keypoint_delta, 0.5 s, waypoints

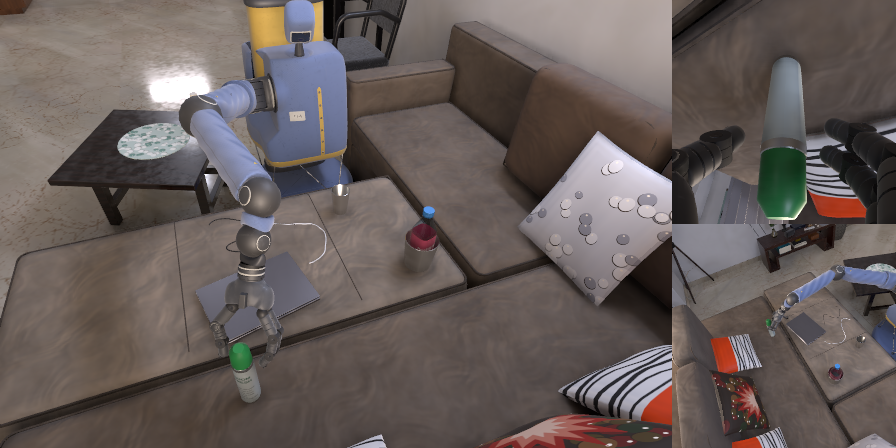R -196 852 483, -9 82 -56, 99 0 -17, 78, tips 0 -51 177, 15 50 178, -15 49 178. Camera 1018, 1 68 73, 100 -1 0

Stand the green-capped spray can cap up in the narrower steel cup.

R497529480516499495482499501t500509500i500491500m500491500
